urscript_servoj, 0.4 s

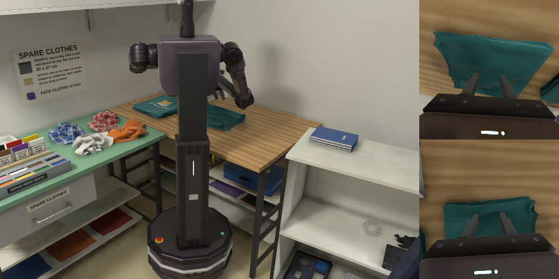R joints 11 22 -22 105 12 -109 54, 490 -265 912, 11 -33 -94, -74 -66 15, 48. L joints 69 9 -90 98 -67 -27 123, 375 -137 911, 12 -34 -93, 74 66 -14, 48. Torso joints 789. Base. Camera -1655 199 1661, 89 -17 -43, -17 -98 2
servoj([0.1983, 0.3809, -0.3779, 1.8375, 0.2144, -1.9007, 0.9455]) # right
rq_move(144) # right
servoj([1.1994, 0.1490, -1.5749, 1.7072, -1.1645, -0.4673, 2.1423]) # left
rq_move(144) # left
set_torso([0.789])
set_base([0.000, 0.000, 0.0000])

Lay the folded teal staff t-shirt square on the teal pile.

servoj([0.3966, 0.2188, -0.4206, 1.5785, 0.2009, -1.9525, 0.9496]) # right
rq_move(132) # right
servoj([1.2393, 0.2188, -1.5308, 1.5738, -1.2423, -0.2643, 2.0036]) # left
rq_move(132) # left
set_base([0.000, 0.000, 0.0005])
